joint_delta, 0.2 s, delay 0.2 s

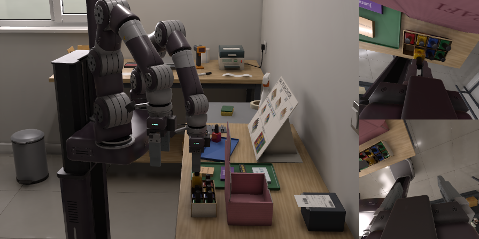R joints 41 -11 21 120 0 50 -41, 258 -360 290, 0 0 -100, 0 -100 0, 94. L joints -49 24 28 93 0 34 61, 317 -109 138, 0 1 -100, 20 -98 -1, 16. Torso joints 770. Base. Camera 558 -1494 821, -20 92 -34, 98 21 -1

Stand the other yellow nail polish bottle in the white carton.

R500500500500500500500500 L499507504498500491501484
